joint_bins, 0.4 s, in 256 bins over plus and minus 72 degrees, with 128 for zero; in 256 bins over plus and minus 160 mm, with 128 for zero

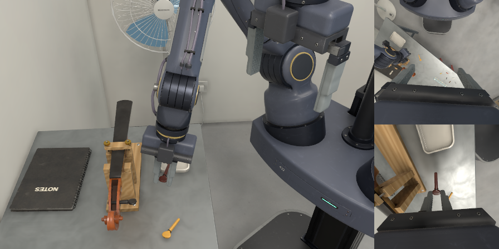R joints 13 27 19 116 -53 37 2, 452 -207 82, 23 0 -97, -66 74 -15, 20. L joints -48 23 -5 67 -13 104 42, 377 14 420, 0 0 -100, 0 100 0, 110. Torso joints 511. Camera 743 254 687, -48 -61 -63, -78 62 -1

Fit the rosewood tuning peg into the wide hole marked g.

140 127 142 128 132 127 73 0 128 128 128 128 128 128 128 255 128
